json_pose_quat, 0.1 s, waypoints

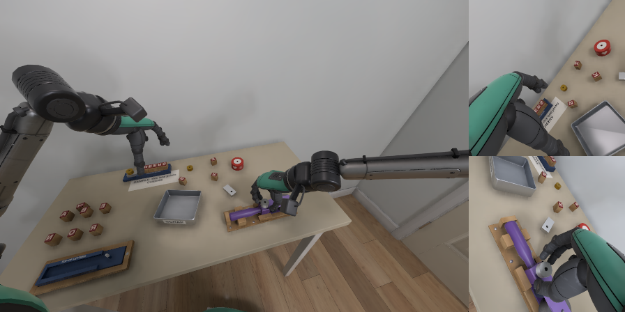R 428 -27 66, -2 0 -100, 55 84 -1, 31, tips 15 24 125, 24 70 125, 6 70 125, -10 40 66, -21 39 60. L 430 283 223, 0 0 -100, -100 0 0, 96, tips 15 12 123, 23 -106 124, 6 -106 125, -10 -40 67, -22 -39 60. Base. Camera 150 15 488, 75 13 -65, 16 -99 -2
{"right": {"position": [0.428, -0.027, 0.066], "rotation": [0.008, -0.287, -0.958, 0.004], "gripper": 0.031, "thumb": [0.015, 0.024, 0.125], "index": [0.024, 0.070, 0.125], "middle": [0.006, 0.070, 0.125], "ring": [-0.010, 0.040, 0.066], "little": [-0.021, 0.039, 0.060]}, "left": {"position": [0.430, 0.283, 0.223], "rotation": [0.000, 0.707, -0.707, 0.000], "gripper": 0.096, "thumb": [0.015, 0.012, 0.123], "index": [0.023, -0.106, 0.124], "middle": [0.006, -0.106, 0.125], "ring": [-0.010, -0.040, 0.067], "little": [-0.022, -0.039, 0.060]}, "base": [0.000, 0.000, 0.000]}

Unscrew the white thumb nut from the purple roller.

{"right": {"position": [0.430, -0.028, 0.066], "rotation": [0.003, -0.527, -0.850, 0.006], "thumb": [0.015, 0.023, 0.125], "index": [0.024, 0.069, 0.125], "middle": [0.006, 0.069, 0.125], "ring": [-0.010, 0.039, 0.065]}, "left": {"position": [0.430, 0.282, 0.223], "little": [-0.021, -0.039, 0.060]}}
